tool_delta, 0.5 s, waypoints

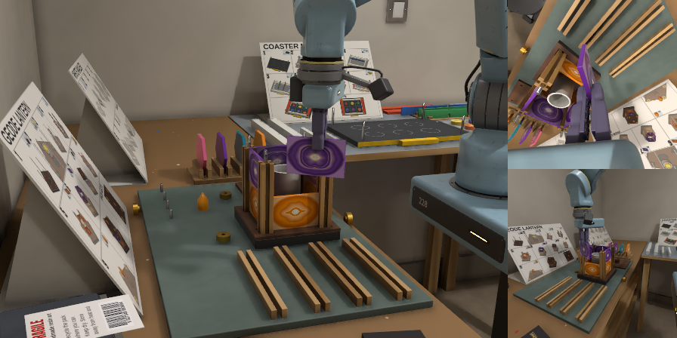R 97 200 813, 0 100 0, -33 0 -95, 4. Base. Camera 406, 0 29 96, 100 0 0

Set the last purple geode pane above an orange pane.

R460448458501500436496 B500500500
